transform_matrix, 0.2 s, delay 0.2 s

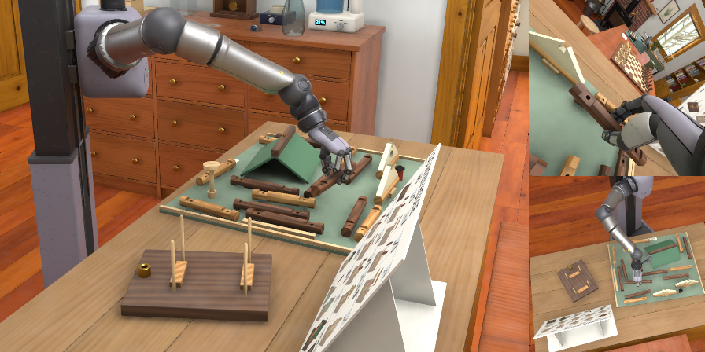R 555 -416 92, 0 0 -100, 79 -61 0, 15, tips 13 26 104, 20 54 105, 6 54 105, -8 34 50. Base. Camera 311 -1739 643, 7 92 -38, 100 -6 2
matrix: 0.610 0.792 0.000 0.555 0.792 -0.610 -0.004 -0.416 -0.003 0.002 -1.000 0.092; gripper: 0.015; thumb: 0.013 0.026 0.104; index: 0.020 0.054 0.105; middle: 0.006 0.054 0.105; ring: -0.008 0.034 0.050
base: 0.000 0.000 0.000

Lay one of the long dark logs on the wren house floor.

matrix: 0.804 0.595 0.001 0.504 0.595 -0.804 -0.004 -0.480 -0.001 0.004 -1.000 0.167; gripper: 0.001; thumb: 0.014 0.038 0.101; index: 0.019 0.047 0.103; middle: 0.005 0.048 0.103; ring: -0.008 0.035 0.047
